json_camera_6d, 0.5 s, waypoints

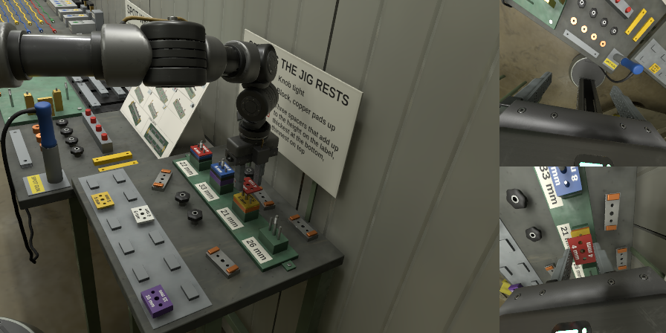R -3 37 1023, -9 84 54, 84 -22 49, 39. L -660 -359 1069, -10 84 53, 79 39 -48, 110. Base. Camera 683, 10 -84 -53
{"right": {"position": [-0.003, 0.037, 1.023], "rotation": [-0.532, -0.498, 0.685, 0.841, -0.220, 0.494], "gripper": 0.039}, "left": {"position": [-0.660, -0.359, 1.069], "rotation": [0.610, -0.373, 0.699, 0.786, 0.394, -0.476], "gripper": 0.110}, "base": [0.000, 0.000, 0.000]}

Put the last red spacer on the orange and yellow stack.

{"right": {"position": [-0.005, 0.056, 1.033], "rotation": [-0.532, -0.498, 0.685, 0.842, -0.220, 0.494], "gripper": 0.028}, "left": {"position": [-0.660, -0.358, 1.068], "rotation": [0.610, -0.373, 0.699, 0.787, 0.394, -0.476], "gripper": 0.110}, "base": [0.000, 0.000, 0.000]}
